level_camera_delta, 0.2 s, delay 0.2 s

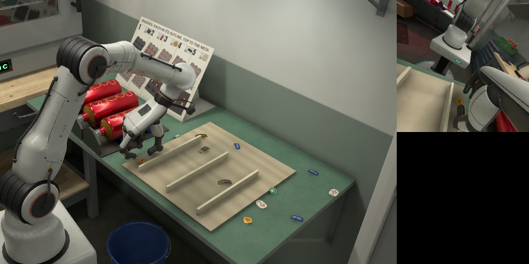R -121 922 1240, -1 100 -1, -88 -2 -48, 21, tips 24 37 155, 24 96 156, 9 62 105, -14 57 94, -31 56 85. Base. Camera 949, 4 55 84, 100 -7 0

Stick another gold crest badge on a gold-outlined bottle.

R501523501501501500501t500500500i500500500m500500500r500500500l500500500 B500500500
